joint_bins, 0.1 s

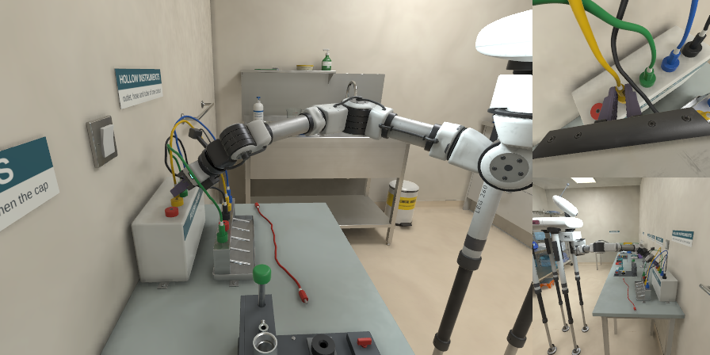R joints 49 100 -98 82 -126 60 72, 978 -156 1033, 70 -32 -64, -42 -91 0, 14. Torso joints 668. Base. Camera 805 550 1325, -7 -94 -35, -100 7 1

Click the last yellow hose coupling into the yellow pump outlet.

127 126 127 125 130 128 126 1 128 128 128 128
